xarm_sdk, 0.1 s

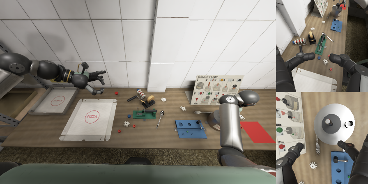R 481 -630 1058, 23 -30 -92, -97 -3 -23, 81, tips 0 -54 145, 23 100 132, 0 44 145, -23 103 129. L 483 191 1288, 18 -79 -59, -98 -22 0, 29, tips 0 25 129, 23 -101 130, 0 -22 131, -23 -103 129. Base. Camera 132 1 1652, 65 1 -76, 1 -100 0
right.set_servo_cartesian([480.7, -630.3, 1058.2, -166.0, -17.6, -92.5])
right.set_gripper_position(546)
right.move_thumb(0.0, -54.4, 145.3)
right.move_index(23.0, 100.0, 131.5)
right.move_middle(0.0, 44.3, 145.1)
right.move_ring(-23.0, 102.8, 129.0)
left.set_servo_cartesian([482.5, 191.3, 1288.4, 179.8, -54.2, -77.1])
left.set_gripper_position(196)
left.move_thumb(0.0, 24.6, 128.5)
left.move_index(23.0, -101.4, 130.4)
left.move_middle(0.0, -22.2, 130.6)
left.move_ring(-23.0, -102.6, 129.2)
base.move(0.0, 0.0, 0.0)

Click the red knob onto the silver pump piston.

right.set_servo_cartesian([488.8, -607.1, 1060.0, -164.2, -23.4, -86.3])
right.set_gripper_position(434)
right.move_thumb(0.0, -45.4, 144.3)
right.move_index(23.0, 102.2, 129.6)
right.move_middle(0.0, 36.2, 135.8)
right.move_ring(-23.0, 102.0, 129.6)
left.set_servo_cartesian([482.4, 191.0, 1288.6, 179.9, -54.2, -77.2])
left.set_gripper_position(200)
left.move_thumb(0.0, 25.2, 128.6)
left.move_index(23.0, -102.5, 129.3)
left.move_middle(0.0, -22.4, 130.7)
left.move_ring(-23.0, -101.9, 130.0)
base.move(-0.1, 0.1, 0.0)
